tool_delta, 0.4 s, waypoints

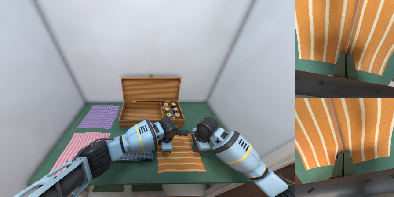R 274 590 276, 0 100 -1, -1 1 100, 1. L 92 590 275, 0 100 0, 0 0 -100, 2. Base. Head 0 38. Camera 609, 0 62 79, 100 0 0

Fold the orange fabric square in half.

R499503481499499499499 L500497478499500499499 B500500500 E499500
